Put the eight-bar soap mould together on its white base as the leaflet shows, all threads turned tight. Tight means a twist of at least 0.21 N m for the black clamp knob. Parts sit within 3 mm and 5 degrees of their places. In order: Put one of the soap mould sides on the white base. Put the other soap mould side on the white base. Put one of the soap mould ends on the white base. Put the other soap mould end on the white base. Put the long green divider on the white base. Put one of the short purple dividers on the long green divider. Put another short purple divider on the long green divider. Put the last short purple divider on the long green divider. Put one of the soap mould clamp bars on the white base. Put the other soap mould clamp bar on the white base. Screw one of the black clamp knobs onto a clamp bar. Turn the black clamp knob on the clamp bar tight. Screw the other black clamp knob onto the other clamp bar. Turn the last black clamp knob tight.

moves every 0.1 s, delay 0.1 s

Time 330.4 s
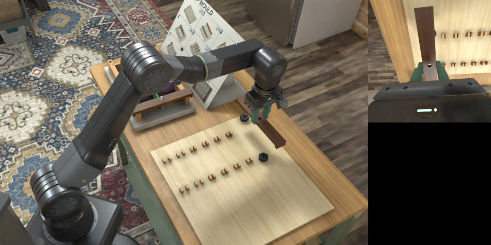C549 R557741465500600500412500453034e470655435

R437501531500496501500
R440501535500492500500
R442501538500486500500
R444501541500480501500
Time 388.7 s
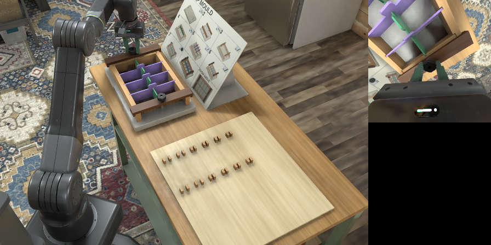C549 R451752566500600500402500520032e422674483

R499502502500558500500
R499502502500558500500
R499502502500558500500
R499502502500558500500
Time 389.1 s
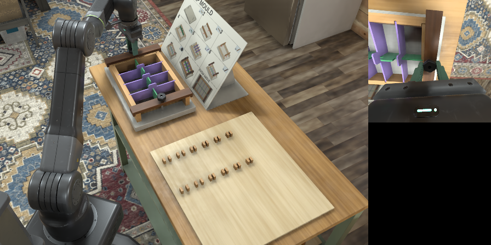C549 R451752566500600500462500593032e422674483

R499502502500558500500
R499502502500558500500
R499502502500558500500
R499502502500558500500
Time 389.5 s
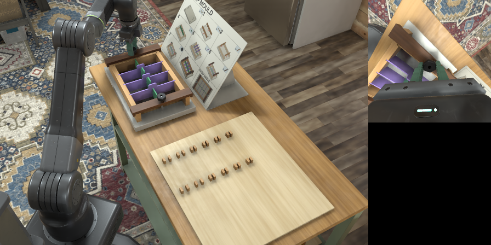C549 R451752566500600500547500588032e422674483

R499502502500558500500
R499502502500558500500
R499502502500543500500
R499502502500520500500
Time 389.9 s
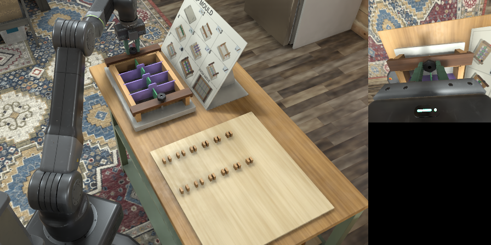C549 R451752566500600500597500524032e422674483

hold
hold
R499502502500500500513
hold
R499502502500499500500
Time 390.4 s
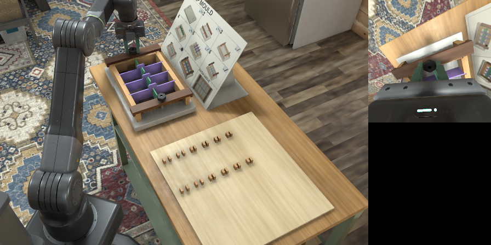C549 R451752566500600500599500514032e422674483

hold
R500502502
hold
R500502502500494500500
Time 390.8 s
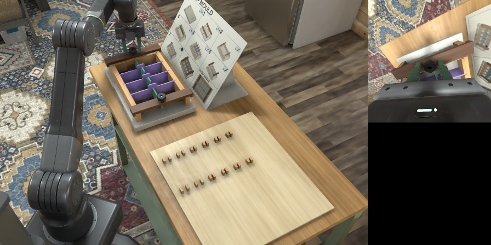C549 R450752566500600500599500515045e422674483

R499502502500473500500
R499501501500453500500
R500501501500444500500
R500502502500442500500
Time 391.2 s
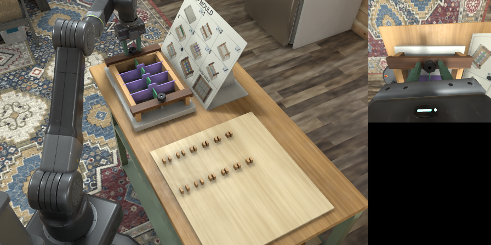C549 R450752566500600500574500567045e422673483

R500502502500442500500
R499502501500442499500
R499501501500442499500
R499502502499442500500
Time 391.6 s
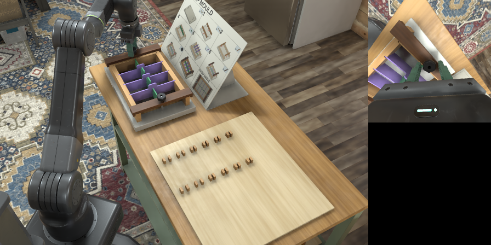C549 R450752566500600501507499600045e422673482

R500502502499442500500
R500502502500442500500
R500501501500442500500
R500502501500442500500
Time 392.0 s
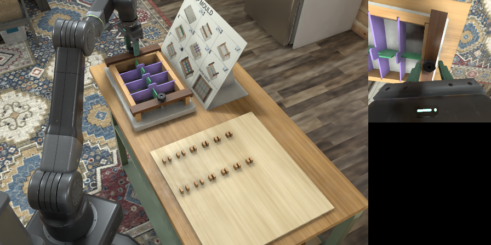C549 R451752566500600500421500561045e422674483

R499502502500442500500
R499502502500443500500
R499502501499443499500
R500502501500442499500
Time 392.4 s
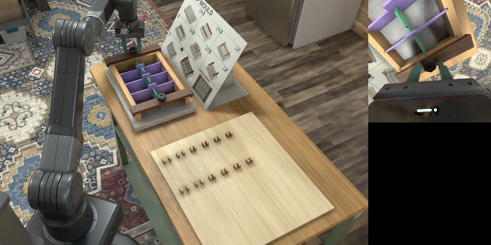C549 R450752566500600500402500479045e422674483

R499501502500442500500
R500501502500442500500
R500502502500442500500
R500502501500442500500
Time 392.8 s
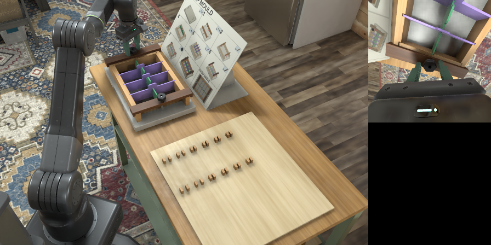C549 R451752566500600500453500411045e422674483

R499502501500442499500
R499502502500442499500
R499502502500442500500
R500502502499448500460
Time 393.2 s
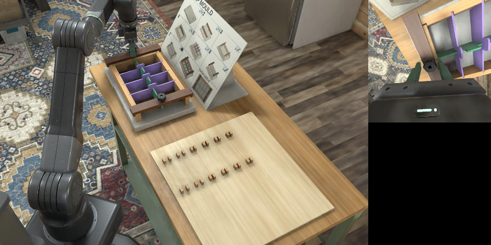C549 R450752566500600500538500408045e422674483

R500501501500469500460
R499501502500489500460
R500501501500498500460
R499502502500500500490
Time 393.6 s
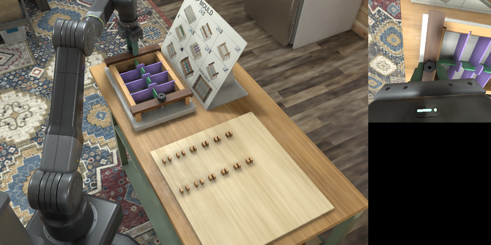C549 R451752566500600500563500422032e422674483

R499502502500501500490
R499502502500506500490
R499502502500527500500
R499502502500548500500
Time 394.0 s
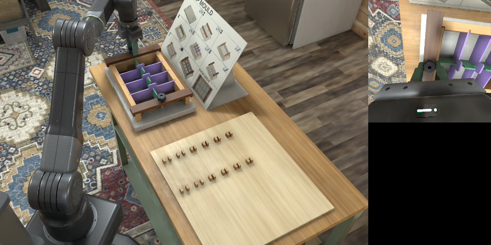C549 R451752566500600500548500412032e422674483

R499502502500556500500
R499502502500557500500
R499502502500558500500
R499502502500558500500
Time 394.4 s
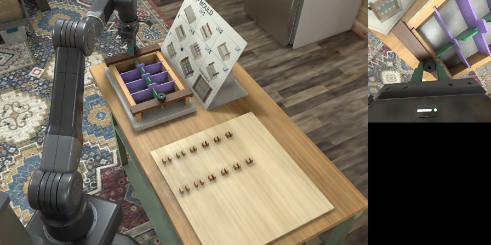C549 R451752566500600500465500406032e422674483

R499502502500558500500
R499502502500558500500
R499502502500558500500
R499502502500558500500
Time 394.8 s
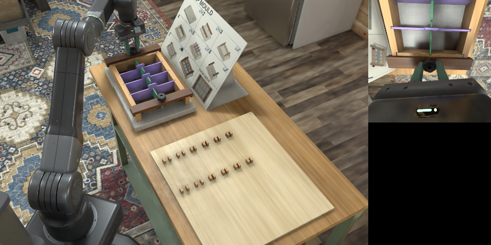C549 R451752566500600500406500467032e422674483

R499502502500558500500
R499502502500558500500
R499502502500558500500
R499502502500558500500
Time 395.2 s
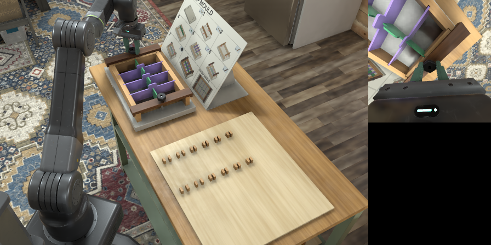C549 R450752566500600500414500551032e422674483

R499502502500558500500
R499502502500558500500
R500502502500558500500
R500502502500558500500
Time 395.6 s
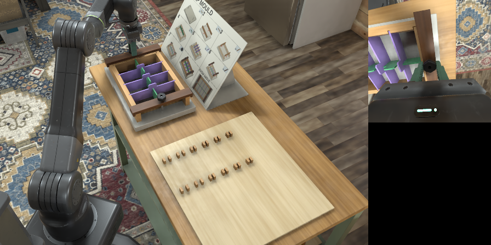C549 R450752566500600500483500599032e422674483

R499502502500558500500
R499502502500558500500
R499502502500558500500
R499502502500558500500
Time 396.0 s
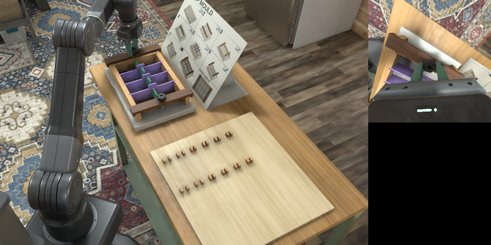C549 R450752566500600500565500576032e422674483

R499502502500558500500
R499502502500552500500
R500502502500531500500
R500502502500511500500
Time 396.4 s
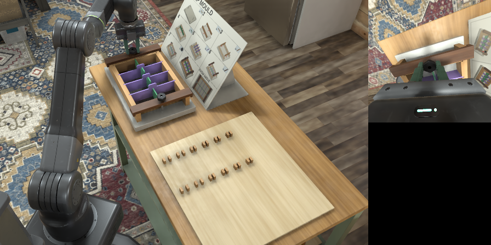C549 R450752566500600500599500517032e422674483

hold
hold
R499502502500500500513
hold
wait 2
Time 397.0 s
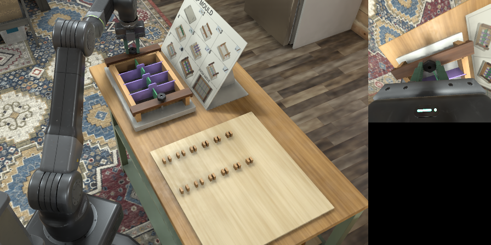C549 R450752566500600500599500515034e422674483

hold
hold
R500501502500495500500
R500502502500474500500
R500502501500454500500
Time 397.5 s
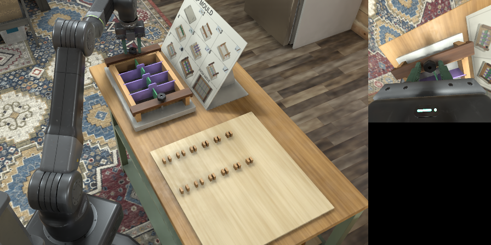C549 R450752566500600500597500522045e422674483

R500502501500446500500
R499501502500445499500
R499502502500445499500
R499502501500444500500
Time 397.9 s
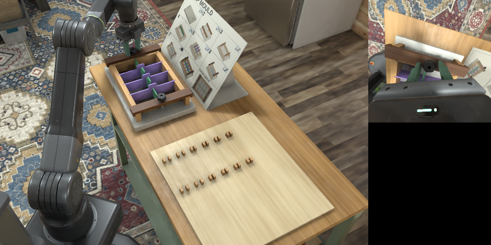C549 R450752566500600500551499586045e422674483

R500502501499444500500
R500501502499444500500
R499502502500444500500
R500502501500445500500
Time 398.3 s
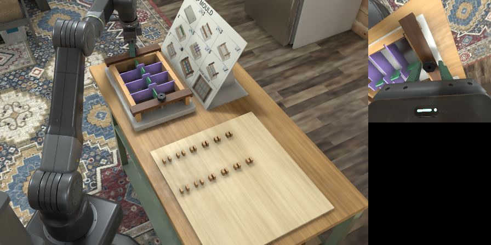C549 R450752566500600500470500595045e422674483

R500502501500445500500
R500502502500444500500
R499502502499444500500
R499501502499445500500
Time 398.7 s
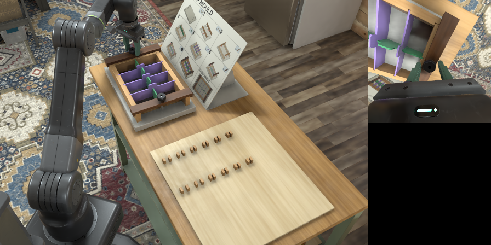C549 R451752566500600500409500542045e422674483

R499502502500445500500
R500501501500444500500
R500501501500444500500
R500502502500445500500
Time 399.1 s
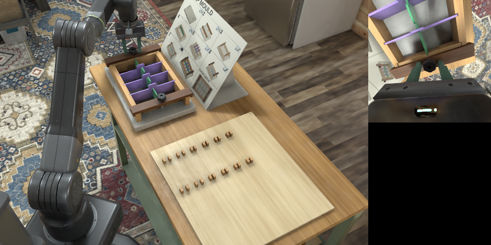C549 R450752566500600500408500460045e422674483

R499502502500445500500
R499502502500450499460
R499501501500470499460
R500502501500489500460
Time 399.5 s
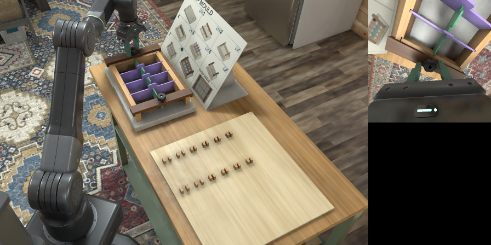C549 R450752566500600500460500408045e422674483

R500502502500498500460
R500502502500500500490
R500502502500501500490
R500502502500506500490
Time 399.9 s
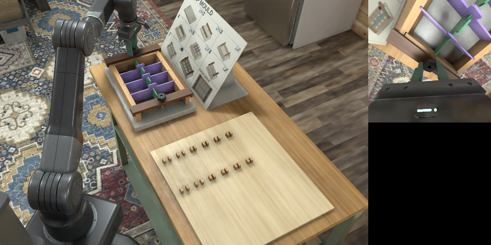C549 R450752566500600500464500407032e422674483

R500502502500526500500
R500502502500547500500
R500502502500556500500
R500502502500557500500
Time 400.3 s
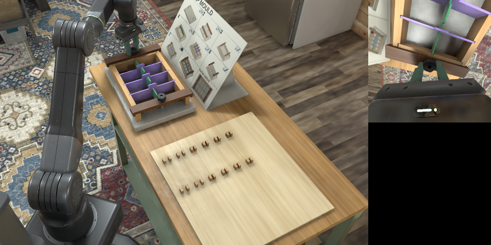C549 R450752566500600500418500442032e422674483

R500502502500557500500
R500502501500557500500
R500502501500557500500
R499502501500557500500
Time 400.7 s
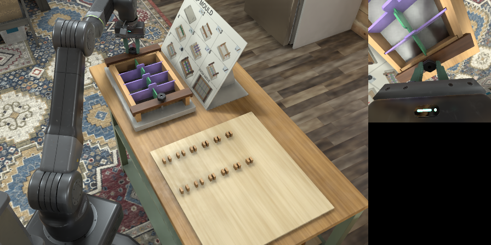C549 R451752566500600500403500524032e422674483

R499502501500556500500
R499502502500556500500
R499502502500557500500
R499502502500557500500
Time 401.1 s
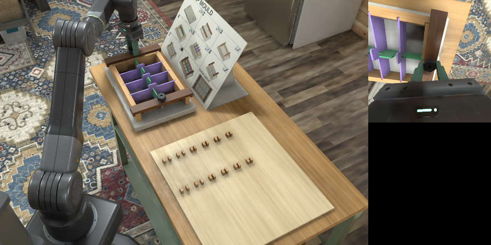C549 R451752566500600500454500589032e422674483

R499502502500557500500
R499502502500555500500
R499502502500546500500
R499502502500538500500
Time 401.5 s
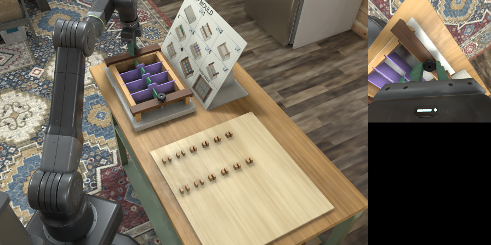C549 R451752566500600500530500595032e423674483

R499502502500534500500
R499502503500534500500
R499502503500534500500
R499502503500534500500
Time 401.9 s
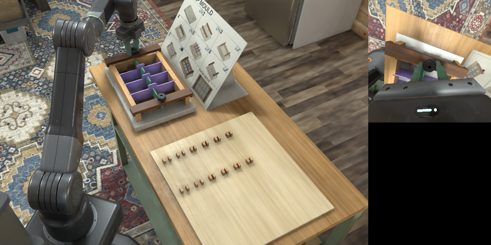C549 R451752566500600500572500569032e422674483

R499502503500534500500
R500502502500531500500
R500502501500519500500
hold
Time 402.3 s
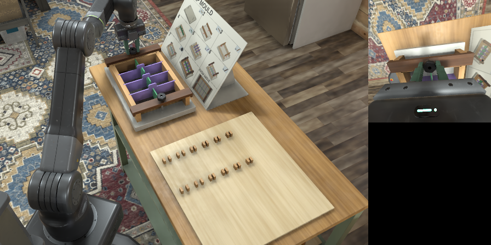C549 R450752566500600500593500536031e422674483

hold
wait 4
R500502501500501500517
hold
hold
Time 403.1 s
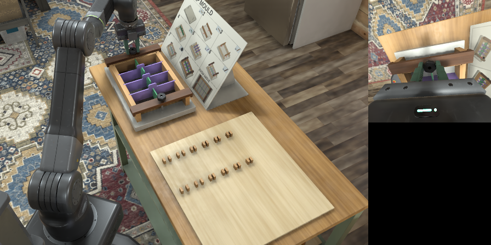C549 R450752566500600501594500534031e422674483

hold
hold
hold
R499499502
R499489502
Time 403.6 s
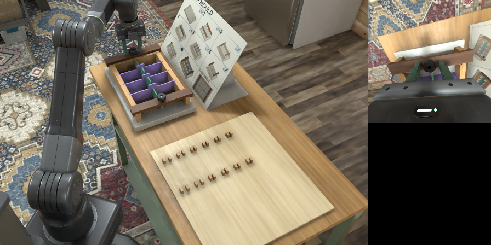C549 R451752566500600501594500534048e423673483

R499478501499497500540
R500470501499485500540
R500467501500472500540
R501469499500462500538
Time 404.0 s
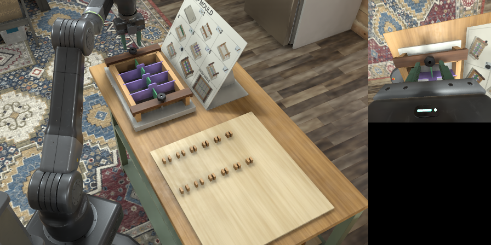C549 R451742566500600500588500548063e422671481

R502473497500457500500
R503476495500455500500
R504478491500456500500
R507482486500461500500
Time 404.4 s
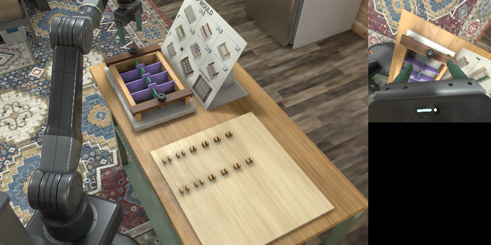C549 R452729564500600501542500591090e423667477

R509487483499468500500
R507494486499481500500
R504499492500492500500
R501501497
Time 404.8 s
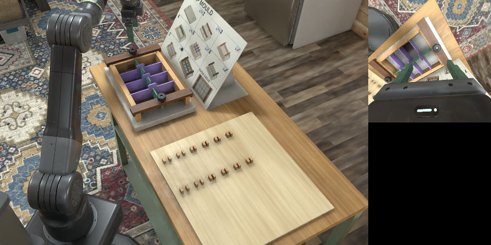C549 R455724557499600500504500600090e424661472

hold
hold
hold
hold
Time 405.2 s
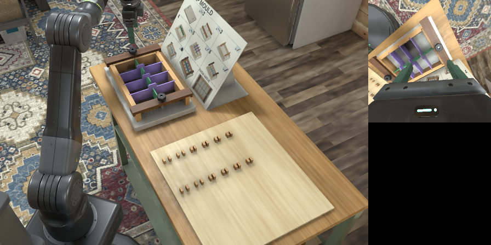C549 R455724556499600500503500600090e424661471

hold
hold
hold
hold
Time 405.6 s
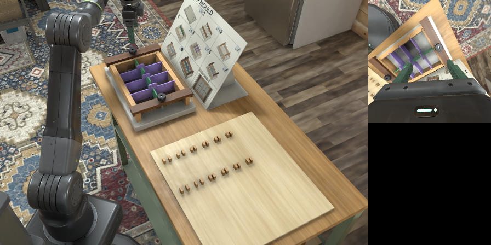C549 R455724556499600500503500600090e424661471

hold
hold
hold
hold
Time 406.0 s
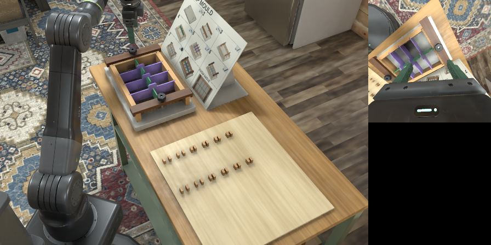C549 R455724556499600500503500600090e424661471

done
